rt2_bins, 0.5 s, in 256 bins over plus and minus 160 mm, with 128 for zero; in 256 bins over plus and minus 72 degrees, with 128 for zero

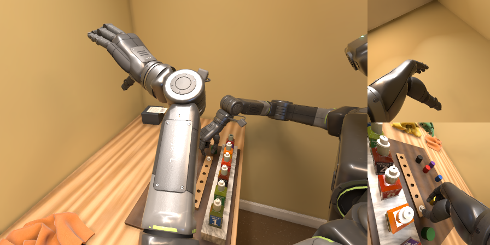R 514 -26 66, -2 0 -100, 50 87 0, 11, tips 15 28 124, 15 66 125, 6 44 74, -10 41 66, -21 39 59. L 604 275 487, 94 0 -34, -34 0 -94, 96, tips 15 12 123, 21 -106 124, 4 -106 125, -13 -107 122, -28 -104 102. Camera 199 528 574, 55 -68 -49, -78 -62 -2

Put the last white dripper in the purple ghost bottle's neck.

0 128 128 123 127 128 127 224 128 128 128 128 128 128 128 128 128 128 128 128 128 128 128 128 128 128 128 128 128 0 128 128 128 128 128 128 128 128 128 128 128 128 128 128 128
